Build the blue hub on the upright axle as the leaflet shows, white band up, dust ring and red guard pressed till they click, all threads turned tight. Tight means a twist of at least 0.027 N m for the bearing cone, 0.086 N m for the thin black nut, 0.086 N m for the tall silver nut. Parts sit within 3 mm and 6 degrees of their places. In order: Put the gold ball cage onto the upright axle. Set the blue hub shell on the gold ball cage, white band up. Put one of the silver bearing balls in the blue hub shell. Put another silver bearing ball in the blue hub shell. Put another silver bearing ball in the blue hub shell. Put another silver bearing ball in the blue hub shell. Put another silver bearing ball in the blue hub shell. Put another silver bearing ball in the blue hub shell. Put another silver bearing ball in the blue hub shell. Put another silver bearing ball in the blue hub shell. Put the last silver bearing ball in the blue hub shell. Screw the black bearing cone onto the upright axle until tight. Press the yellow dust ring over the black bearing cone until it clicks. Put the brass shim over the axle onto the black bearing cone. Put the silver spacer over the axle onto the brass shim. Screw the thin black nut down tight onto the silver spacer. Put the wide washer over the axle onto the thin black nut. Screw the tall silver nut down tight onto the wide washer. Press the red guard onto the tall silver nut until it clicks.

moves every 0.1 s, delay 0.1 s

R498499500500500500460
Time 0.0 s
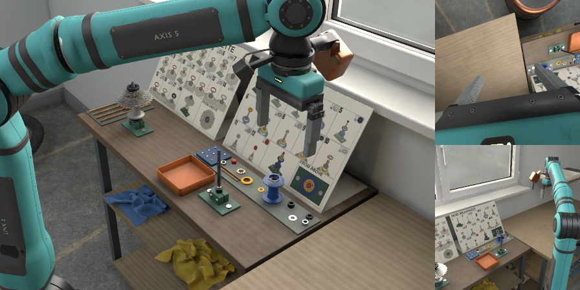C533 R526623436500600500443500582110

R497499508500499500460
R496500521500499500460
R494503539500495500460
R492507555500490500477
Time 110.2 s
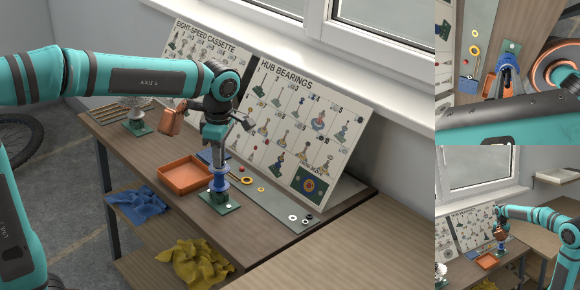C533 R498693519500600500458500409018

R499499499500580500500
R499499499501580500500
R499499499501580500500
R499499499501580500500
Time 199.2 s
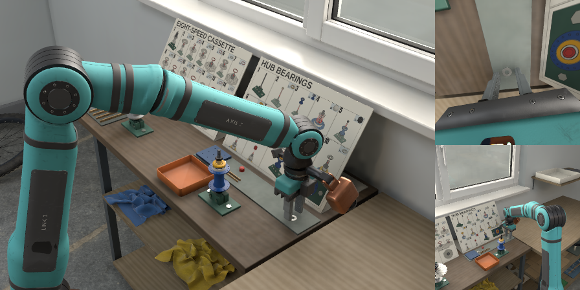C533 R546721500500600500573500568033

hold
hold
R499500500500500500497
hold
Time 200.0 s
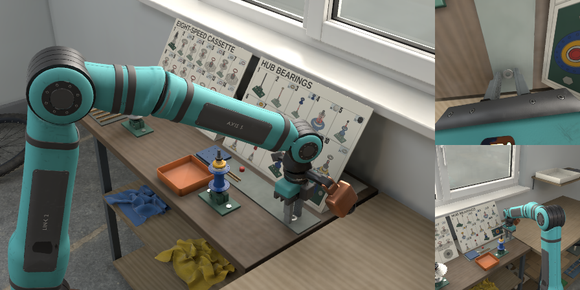C533 R545723500500600500573500568025

R499499500500500500497
hold
R499499500500500500497
hold
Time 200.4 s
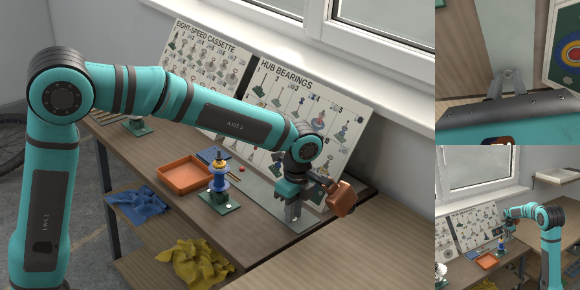C533 R545723500500600500573500568021

R499499500500500500497
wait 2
R495486502500498500500
R490472504500494500500
R479455508500485499500
R468444512500474500500
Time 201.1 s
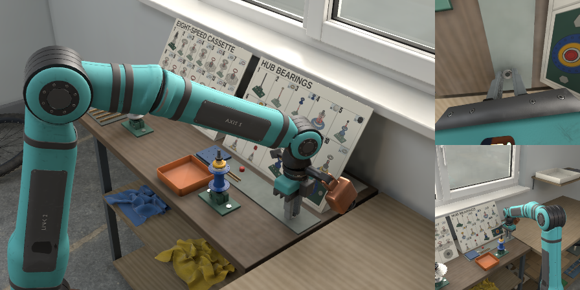C533 R544719501500600500571500570021

R458441516500461500500
R452441518500451500500
R447444520500444500500
R445447521500441500500
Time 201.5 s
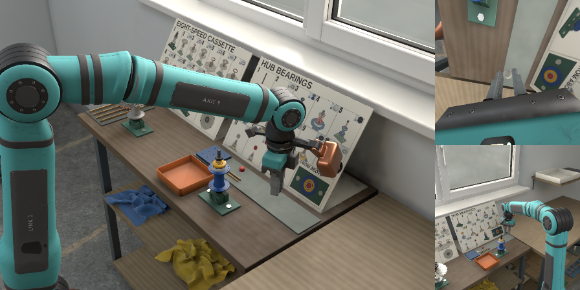C533 R533702505500600500539500592021

R442450522500441500500
R440453523500443500500
R437458524500450501500
R438463523500459501500
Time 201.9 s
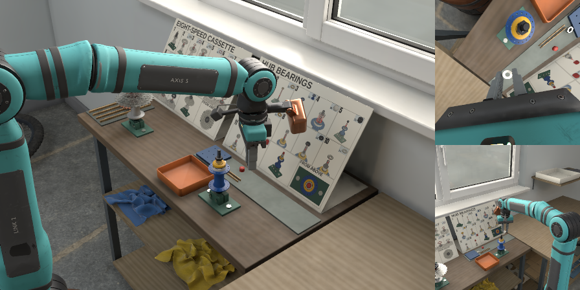C533 R516687512501600499480501598021

R446476520501472501500
R458488515501483501500
R474497510
R486500505
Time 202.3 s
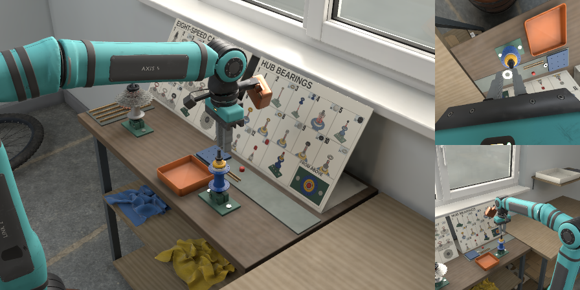C533 R500680518501600500451501587021

hold
hold
hold
hold
hold
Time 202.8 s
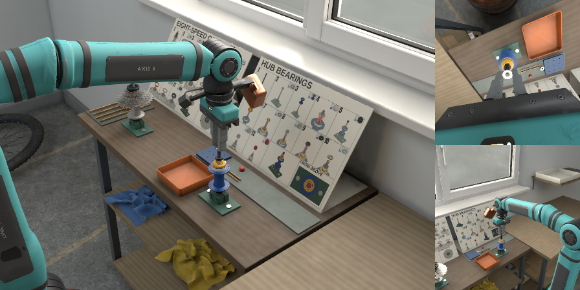C533 R498681519500600500450500586021

hold
R499503500
R499506500
R499509500
R499510500
R499511499
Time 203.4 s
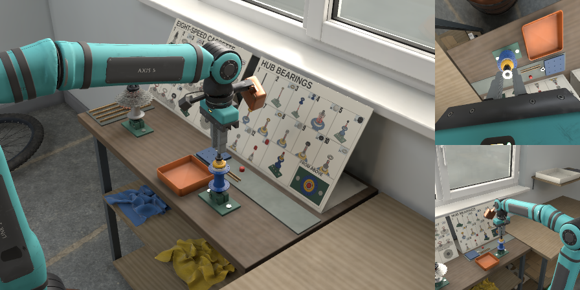C533 R498682519500600500450500587021

R499513500
R499515500
R500513500
R500509500
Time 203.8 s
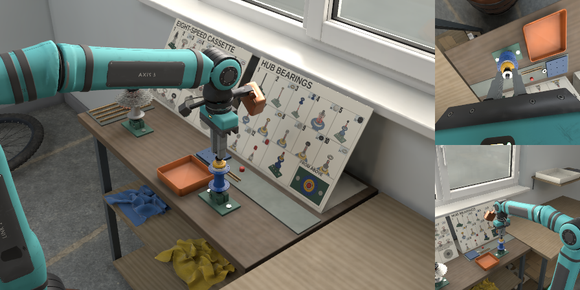C533 R498686519500600500450500587020

hold
hold
hold
hold
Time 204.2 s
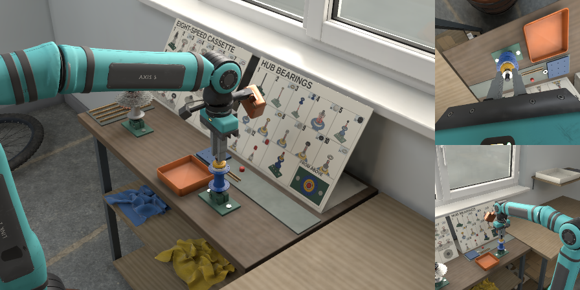C533 R498688519500600500450500587020

hold
R499500500500500500512
hold
hold
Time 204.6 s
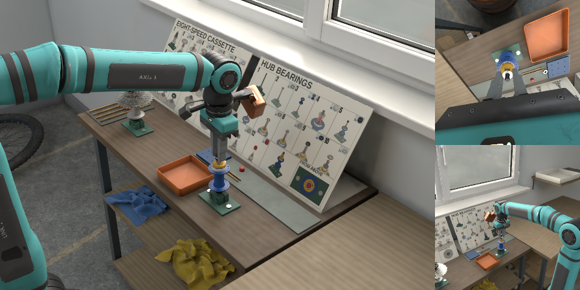C533 R498688519500600500450500587032

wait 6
R500499499
hold
hold
R499486499500497500500
R499475501500494500500
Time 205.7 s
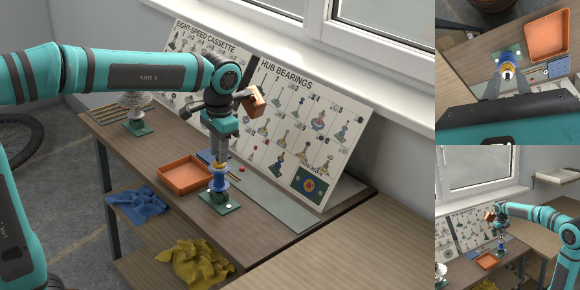C533 R498688519500600500450500587032

R500469509500489499500
R501474520500482499500
R502489535500470500500
R503505547500458500500
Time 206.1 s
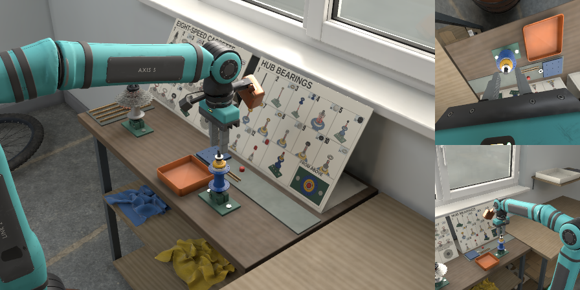C533 R498681521500600500442500582032

R504518553500448500500
R503526552500443500500
R503531549500440500500
R502534546500439500500
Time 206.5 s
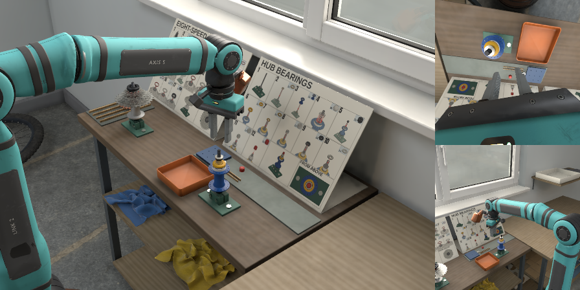C533 R500684535500600500412501547032

R503538544501439500500
R503542543501440501500
R503548542501444501500
R503554540500449501500
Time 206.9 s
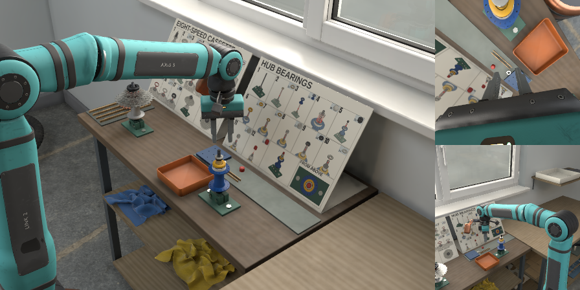C533 R501695549501600500401500485032

R502552531500462500500
R500546521500475500500
R500531511
hold
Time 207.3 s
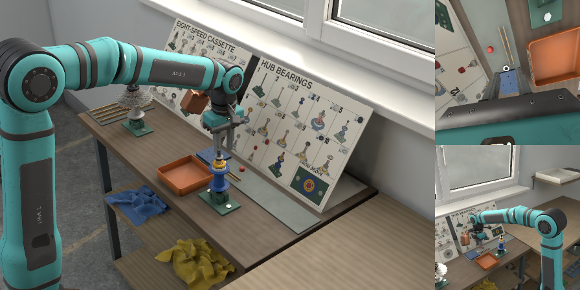C533 R502711560500600499418500443032

hold
hold
R499499499
hold
R499499499500500500468
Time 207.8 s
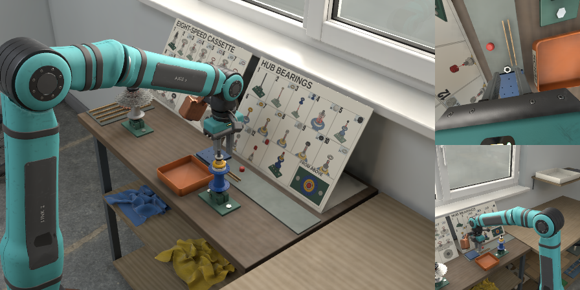C533 R502715561500600500421500439032

hold
hold
hold
R500500499
